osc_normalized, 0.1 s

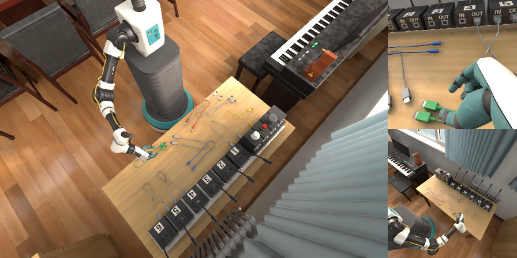R 511 -430 60, 10 70 -71, 99 -14 0, 17, tips 15 25 124, 15 69 125, 6 43 74, -10 40 66, -21 39 60. Base. Camera 881 -443 1199, -25 24 -94, 69 72 0

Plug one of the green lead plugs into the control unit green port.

[0.017, 0.024, -0.041, 0.001, 0.000, 0.007, 0.66, 0.000, 0.000, 0.000, 0.000, 0.000, 0.000, 0.000, 0.000, 0.000, 0.000, 0.000, 0.000, 0.000, 0.000, 0.000, 0.000, 0.000, 0.000]
